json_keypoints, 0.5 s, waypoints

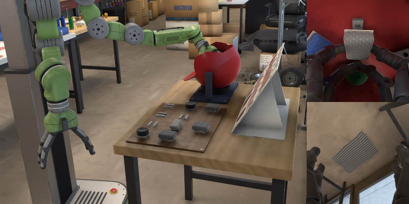R 260 -549 95, 0 0 -100, 78 63 0, 126, tips 18 -74 147, 18 74 147, -18 74 147, -18 -74 147. L 698 260 115, 56 -57 -60, -83 -37 -42, 37, tips 18 27 146, 18 -26 146, -18 -5 142, -18 5 142. Base. Camera 730 -1446 629, -20 91 -36, 98 19 -6
{"right": {"points": [260.4, -549.6, 215.3, 203.6, -595.3, 95.3, 317.3, -503.6, 95.4], "thumb": [18.4, -73.8, 146.7], "index": [18.4, 73.7, 146.7], "middle": [-18.4, 73.7, 146.7], "ring": [-18.4, -73.7, 146.7]}, "left": {"points": [630.5, 328.9, 186.6, 674.7, 249.8, 102.8, 721.8, 271.2, 127.0], "thumb": [17.9, 26.7, 145.7], "index": [18.4, -26.4, 146.0], "middle": [-18.4, -4.8, 142.3], "ring": [-18.4, 4.7, 142.3]}, "base": [0.0, 0.0, 0.000]}

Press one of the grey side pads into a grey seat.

{"right": {"points": [260.2, -549.8, 215.3, 203.5, -595.5, 95.1, 317.2, -503.7, 95.4], "ring": [-18.4, -73.6, 146.7]}, "left": {"points": [639.4, 316.0, 182.9, 690.0, 239.5, 102.7, 724.8, 255.7, 120.3], "thumb": [18.1, -3.5, 133.2], "index": [18.4, 16.7, 124.0], "middle": [-18.4, 25.3, 121.7], "ring": [-18.4, -24.9, 122.6]}, "base": [-0.1, 0.0, 0.000]}
